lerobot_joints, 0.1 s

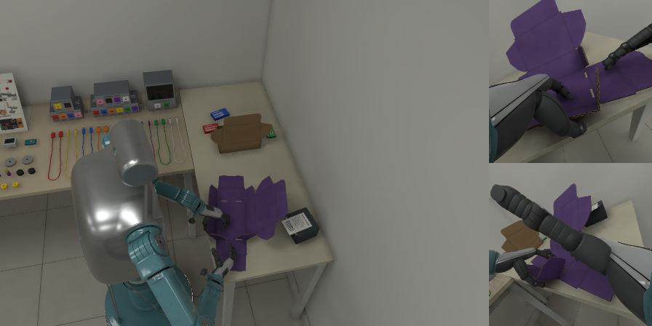R joints 36 68 -91 111 62 27 63, 335 -149 848, -2 96 -29, 100 0 -5, 89, tips 122 2 32, 22 105 125, 4 106 125. L joints 15 10 -53 116 -8 -79 56, 367 -29 818, -2 -26 -97, -100 8 -1, 67, tips 15 -12 124, 21 -82 125, 5 -105 123. Torso joints 315. Base. Camera 60 -867 2387, 28 56 -78, 92 -38 6
{"right_j1.pos": 35.6, "right_j2.pos": 68.1, "right_j3.pos": -90.7, "right_j4.pos": 111.3, "right_j5.pos": 62.0, "right_j6.pos": 26.5, "right_j7.pos": 63.3, "right_grip.pos": 92, "right_thumb_x.pos": 122.3, "right_thumb_y.pos": 1.8, "right_thumb_z.pos": 32.0, "right_index_x.pos": 21.5, "right_index_y.pos": 104.5, "right_index_z.pos": 124.6, "right_middle_x.pos": 4.1, "right_middle_y.pos": 106.0, "right_middle_z.pos": 125.4, "left_j1.pos": 14.6, "left_j2.pos": 9.5, "left_j3.pos": -53.1, "left_j4.pos": 116.5, "left_j5.pos": -8.4, "left_j6.pos": -79.2, "left_j7.pos": 55.8, "left_grip.pos": 70, "left_thumb_x.pos": 15.3, "left_thumb_y.pos": -11.7, "left_thumb_z.pos": 124.0, "left_index_x.pos": 20.8, "left_index_y.pos": -81.9, "left_index_z.pos": 125.1, "left_middle_x.pos": 5.0, "left_middle_y.pos": -105.1, "left_middle_z.pos": 122.9, "t1.pos": 315.5, "forward.pos": 0.0, "left.pos": 0.0, "turn_left.pos": 0.0}

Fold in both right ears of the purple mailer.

{"right_j1.pos": 46.5, "right_j2.pos": 67.8, "right_j3.pos": -93.1, "right_j4.pos": 108.9, "right_j5.pos": 59.2, "right_j6.pos": 17.1, "right_j7.pos": 80.5, "right_grip.pos": 92, "right_thumb_x.pos": 122.4, "right_thumb_y.pos": 0.3, "right_thumb_z.pos": 31.1, "right_index_x.pos": 21.4, "right_index_y.pos": 105.9, "right_index_z.pos": 124.6, "right_middle_x.pos": 4.1, "right_middle_y.pos": 106.7, "right_middle_z.pos": 125.3, "left_j1.pos": 14.7, "left_j2.pos": 9.2, "left_j3.pos": -52.6, "left_j4.pos": 114.7, "left_j5.pos": -5.5, "left_j6.pos": -79.9, "left_j7.pos": 55.3, "left_grip.pos": 54, "left_thumb_x.pos": 15.4, "left_thumb_y.pos": -11.8, "left_thumb_z.pos": 124.0, "left_index_x.pos": 20.8, "left_index_y.pos": -81.5, "left_index_z.pos": 124.9, "left_middle_x.pos": 4.0, "left_middle_y.pos": -89.1, "left_middle_z.pos": 125.1, "t1.pos": 314.9, "forward.pos": 0.0, "left.pos": -0.1, "turn_left.pos": 0.0}
